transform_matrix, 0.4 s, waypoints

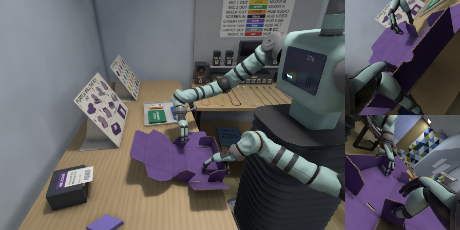R 489 -84 68, 3 28 -96, 6 96 28, 37, tips 12 14 104, 18 64 105, 3 64 105. L 378 65 8, 13 -2 -99, -98 18 -13, 81, tips 13 11 103, 18 -89 104, 3 -89 105. Base. Camera 601 625 590, -8 -87 -48, -100 10 -2
right matrix: -0.998 0.065 0.026 0.489 0.069 0.957 0.281 -0.084 -0.006 0.282 -0.959 0.068; gripper: 0.037; thumb: 0.012 0.014 0.104; index: 0.018 0.064 0.105; middle: 0.003 0.064 0.105
left matrix: -0.181 -0.975 0.127 0.378 -0.983 0.180 -0.023 0.065 -0.001 -0.129 -0.992 0.008; gripper: 0.081; thumb: 0.013 0.011 0.103; index: 0.018 -0.089 0.104; middle: 0.003 -0.089 0.105
base: 0.000 0.000 0.000

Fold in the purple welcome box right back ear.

right matrix: -0.998 0.063 0.012 0.494 0.065 0.976 0.208 -0.045 0.001 0.208 -0.978 0.053; gripper: 0.036; thumb: 0.014 0.015 0.105; index: 0.018 0.063 0.106
left matrix: -0.185 -0.977 0.104 0.377 -0.983 0.183 -0.023 0.066 0.004 -0.106 -0.994 0.003; thumb: 0.012 0.010 0.103; middle: 0.004 -0.082 0.107
base: 0.000 -0.001 0.001
